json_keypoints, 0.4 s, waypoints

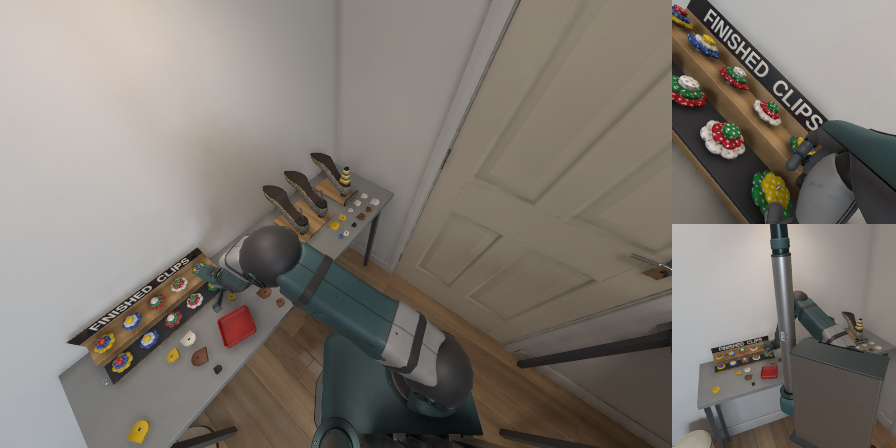R 339 621 28, 11 27 -96, 43 85 29, 25, tips 16 18 106, 17 74 108, 6 43 73. Base. Camera 15 174 802, 61 1 -79, 1 -100 0
{"arm": {"points": [325.7, 588.7, 143.1, 329.7, 601.6, 21.8, 349.2, 640.5, 35.0], "thumb": [16.4, 18.4, 106.4], "index": [16.7, 74.3, 107.9], "middle": [6.5, 43.3, 73.2]}, "base": [0.0, 0.0, 0.000]}

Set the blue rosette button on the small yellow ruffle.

{"arm": {"points": [329.4, 554.1, 173.0, 333.8, 566.8, 51.6, 354.6, 605.4, 65.0], "thumb": [16.5, 18.5, 106.4], "index": [15.8, 73.8, 107.9], "middle": [6.5, 43.8, 74.1]}}
